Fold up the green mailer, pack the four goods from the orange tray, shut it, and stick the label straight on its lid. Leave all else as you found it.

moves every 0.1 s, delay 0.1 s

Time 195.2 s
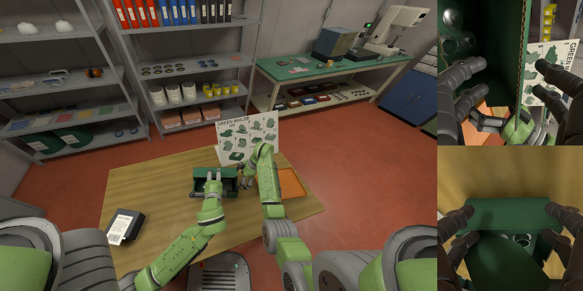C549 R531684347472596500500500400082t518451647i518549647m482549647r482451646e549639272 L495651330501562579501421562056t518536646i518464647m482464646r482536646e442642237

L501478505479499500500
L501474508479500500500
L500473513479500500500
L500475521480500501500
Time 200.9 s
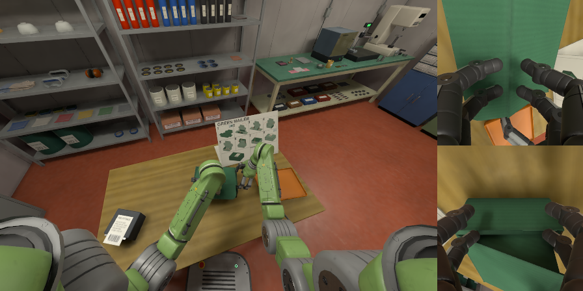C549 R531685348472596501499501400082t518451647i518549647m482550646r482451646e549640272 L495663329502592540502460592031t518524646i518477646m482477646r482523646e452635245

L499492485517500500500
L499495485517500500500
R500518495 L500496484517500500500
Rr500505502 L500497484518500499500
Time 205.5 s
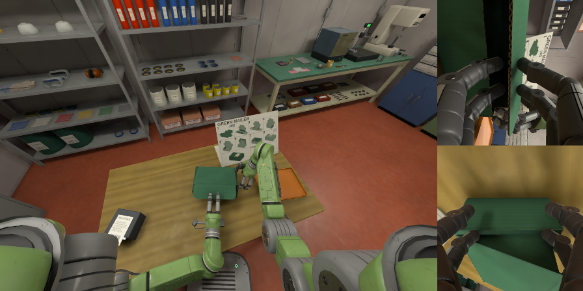C549 R531685348472596501499500400082t518451647i518549647m482549647r482451646e549640273 L495678320503509600501400509014t519515647i518485646m482488647r482515646e425643236

Li500504500m500505500r500496500
Li500504500m500505500r500501500
Li500504500m500505500r500501500
Li500504500m500504500
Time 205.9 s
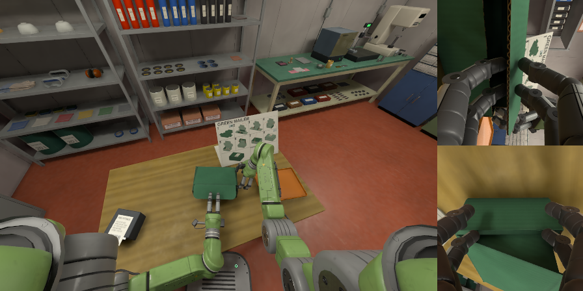C549 R531685348472596501499500400082t518451647i518549647m482549647r482451646e549640273 L495678320503509600501400509010t519516647i518490646m482493647r482514647e425643236

Li500504500
Li500505500
Lt500497499i500502499m500503499r500496499
Lt500492497i500507496m500509495r500490496
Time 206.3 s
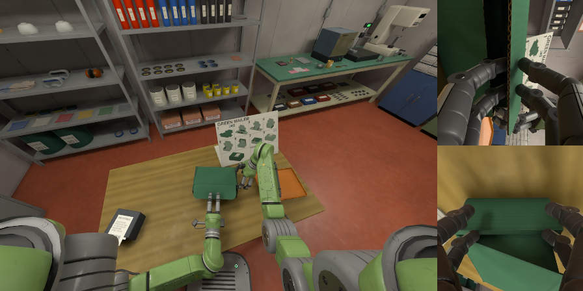C549 R531685348472596501499500400082t518451647i518549647m482549647r482451646e549640273 L495678320503509600501400509005t519516647i518494646m482495647r482514647e425643236

Lt500489495i500512493m500515492r500484493
Lt500490496i500513493m500516491r500484493
Rm500499501
L501500501501500500500m500515492
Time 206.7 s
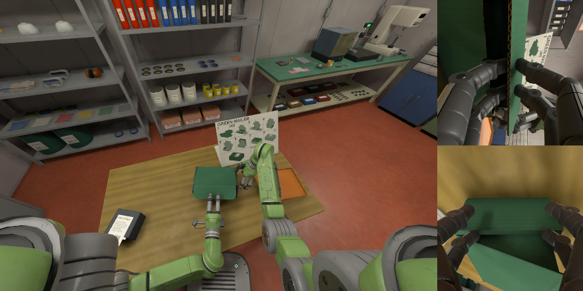C549 R531685348472596501499500400082t518451647i518549647m482549647r482451646e549640273 L495678320503509600501400509000t519512645i518496644m482497646r482512646e425643236

Rr500504502 L501498503503500500500
L501495506505500500500
L501492510506500500500
L501492513508500500500
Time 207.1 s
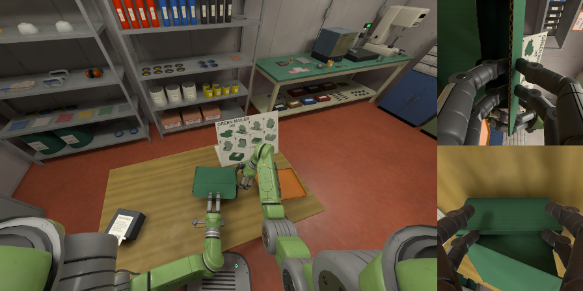C549 R531685348472596501499501400082t518451647i518549647m482549646r482451647e550640273 L495675322503502600501400502000t519512645i518497644m482497645r482512645e427643236

Rm500500502 L501492514509500499500
L501492516509500499500
Rr500505501 L501492518509500500500
L501492519509500500500i500510495
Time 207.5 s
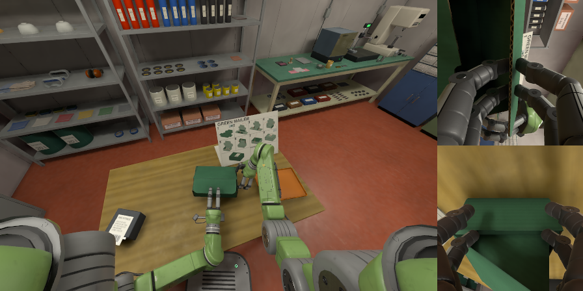C549 R531685348472596502499501400082t518451647i518549647m482548646r482450647e549640273 L495671327503489599500401489000t519512645i518497644m482498645r482512645e431645235

L501494520509500500500
Rm500501503 L501495520509500500500
Rr500506501 L501495521509500499500
L501496520508500499500
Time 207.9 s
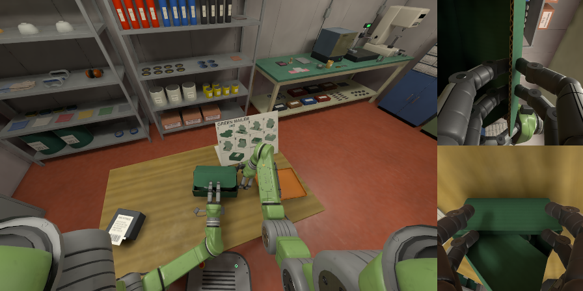C549 R531685348472596501499501400082t518451647i518549647m482548646r482450647e549640273 L495667333503475597500403475000t519512645i518497644m482498645r482512646e437647236

L501498519506500500500
L501499516505500500500
L501500513504500500500
Rm500501502 L501501510
